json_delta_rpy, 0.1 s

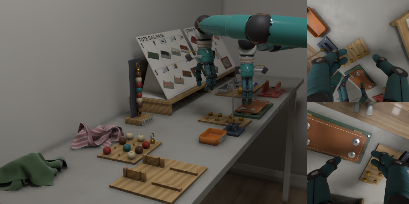R 444 -28 78, -1 0 -100, -20 98 0, 73, tips 0 -51 146, 12 40 147, -12 40 147. L 590 88 153, -1 0 -100, 67 -75 -1, 61, tips 0 45 146, 12 -34 147, -12 -33 147. Base. Camera 273 1489 484, 34 -90 -27, -94 -35 -3

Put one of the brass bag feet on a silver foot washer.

{"right": {"position": {"x": 1.6, "y": 22.0, "z": -2.5}, "rotation": {"roll": 0.1, "pitch": 0.1, "yaw": 6.3}, "grip": 0.43, "thumb": {"thumb_x": 0.0, "thumb_y": 2.8, "thumb_z": 0.0}, "index": {"index_x": 0.0, "index_y": -3.6, "index_z": 0.0}, "middle": {"middle_x": 0.0, "middle_y": -3.7, "middle_z": 0.0}}, "left": {"position": {"x": 3.3, "y": 2.2, "z": 1.2}, "rotation": {"roll": 0.1, "pitch": 0.1, "yaw": 0.6}, "grip": 0.34, "thumb": {"thumb_x": 0.0, "thumb_y": -3.7, "thumb_z": 0.0}}}
